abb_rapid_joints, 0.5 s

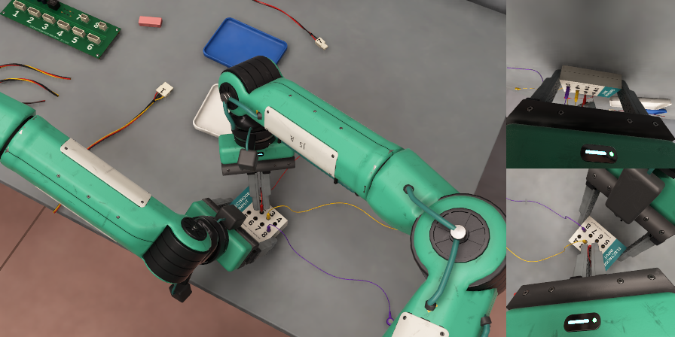R joints 101 12 -111 78 -58 98 -144, 554 -51 55, -45 -21 -87, -42 91 0, 4. L joints 101 17 -115 121 -134 63 -84, 521 -38 20, 56 -26 -79, 43 90 0, 89. Torso joints 550. Camera 219 -176 956, 39 16 -91, 32 -95 -3
T_ROB_R: MoveAbsJ [100.6,11.8,-111.1,77.9,-57.7,98.3,-143.9], vmax, fine, tool0;
T_ROB_R: g_MoveTo 4.3;
T_ROB_L: MoveAbsJ [101.4,17.1,-115.2,121.2,-134.1,63.4,-84.5], vmax, fine, tool0;
T_ROB_L: g_MoveTo 89.5;
Set_torso [549.7];

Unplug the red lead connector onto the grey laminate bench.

T_ROB_R: MoveAbsJ [103.4,17.6,-108.5,86.9,-63.4,90.2,-145.5], vmax, fine, tool0;
T_ROB_R: g_MoveTo 0.2;
T_ROB_L: g_MoveTo 79.6;
